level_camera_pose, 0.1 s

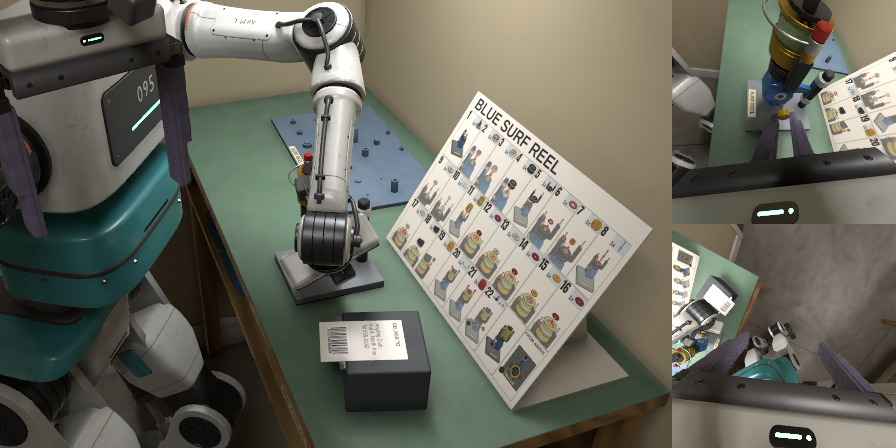R -199 352 560, 0 100 0, -78 0 -63, 128. L 7 689 898, 5 69 72, 87 -39 31, 20. Base. Camera 757, 1 56 83, 100 -1 0
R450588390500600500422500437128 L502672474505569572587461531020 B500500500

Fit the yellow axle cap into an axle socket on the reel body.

L501671475505569572587461531000
